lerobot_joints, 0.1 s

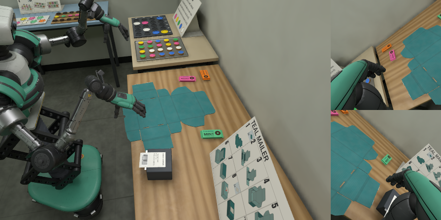R joints 49 40 -15 112 41 -102 26, 536 -264 1034, 0 0 -100, 100 0 0, 96, tips 15 -12 123, 21 106 124, 4 106 125, -13 107 122, -28 104 102. L joints 79 37 -33 107 52 -113 40, 523 192 1159, 0 0 -100, -100 0 0, 96, tips 15 12 123, 21 -106 124, 4 -106 125, -13 -107 122, -28 -104 102. Torso joints 245. Base. Camera 570 -949 1706, 13 70 -70, 98 -21 -3
{"right_j1.pos": 48.6, "right_j2.pos": 40.4, "right_j3.pos": -14.9, "right_j4.pos": 112.3, "right_j5.pos": 41.3, "right_j6.pos": -101.9, "right_j7.pos": 25.9, "right_grip.pos": 100, "right_thumb_x.pos": 14.9, "right_thumb_y.pos": -11.9, "right_thumb_z.pos": 123.1, "right_index_x.pos": 21.1, "right_index_y.pos": 105.6, "right_index_z.pos": 124.2, "right_middle_x.pos": 3.9, "right_middle_y.pos": 106.2, "right_middle_z.pos": 125.3, "right_ring_x.pos": -12.6, "right_ring_y.pos": 106.7, "right_ring_z.pos": 121.6, "right_little_x.pos": -28.2, "right_little_y.pos": 104.4, "right_little_z.pos": 102.2, "left_j1.pos": 79.3, "left_j2.pos": 37.0, "left_j3.pos": -32.7, "left_j4.pos": 106.6, "left_j5.pos": 52.3, "left_j6.pos": -113.5, "left_j7.pos": 39.7, "left_grip.pos": 100, "left_thumb_x.pos": 15.1, "left_thumb_y.pos": 12.0, "left_thumb_z.pos": 123.1, "left_index_x.pos": 21.1, "left_index_y.pos": -105.7, "left_index_z.pos": 124.2, "left_middle_x.pos": 4.0, "left_middle_y.pos": -106.2, "left_middle_z.pos": 125.3, "left_ring_x.pos": -12.5, "left_ring_y.pos": -106.9, "left_ring_z.pos": 121.5, "left_little_x.pos": -28.1, "left_little_y.pos": -104.4, "left_little_z.pos": 102.2, "t1.pos": 245.0, "forward.pos": 0.0, "left.pos": 0.0, "turn_left.pos": 0.0}

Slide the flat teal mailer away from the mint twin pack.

{"right_j1.pos": 48.2, "right_j2.pos": 40.7, "right_j3.pos": -14.4, "right_j4.pos": 112.5, "right_j5.pos": 41.6, "right_j6.pos": -101.8, "right_j7.pos": 25.7, "right_grip.pos": 100, "right_thumb_x.pos": 14.9, "right_thumb_y.pos": -11.9, "right_thumb_z.pos": 123.1, "right_index_x.pos": 21.1, "right_index_y.pos": 105.6, "right_index_z.pos": 124.3, "right_middle_x.pos": 3.9, "right_middle_y.pos": 106.2, "right_middle_z.pos": 125.3, "right_ring_x.pos": -12.6, "right_ring_y.pos": 106.7, "right_ring_z.pos": 121.6, "right_little_x.pos": -28.2, "right_little_y.pos": 104.3, "right_little_z.pos": 102.2, "left_j1.pos": 79.7, "left_j2.pos": 36.6, "left_j3.pos": -33.0, "left_j4.pos": 106.7, "left_j5.pos": 52.2, "left_j6.pos": -113.9, "left_j7.pos": 40.0, "left_grip.pos": 100, "left_thumb_x.pos": 15.1, "left_thumb_y.pos": 12.0, "left_thumb_z.pos": 123.1, "left_index_x.pos": 21.1, "left_index_y.pos": -105.7, "left_index_z.pos": 124.2, "left_middle_x.pos": 4.0, "left_middle_y.pos": -106.2, "left_middle_z.pos": 125.3, "left_ring_x.pos": -12.5, "left_ring_y.pos": -106.9, "left_ring_z.pos": 121.5, "left_little_x.pos": -28.1, "left_little_y.pos": -104.4, "left_little_z.pos": 102.2, "t1.pos": 245.0, "forward.pos": 25.0, "left.pos": 32.0, "turn_left.pos": -1.6}
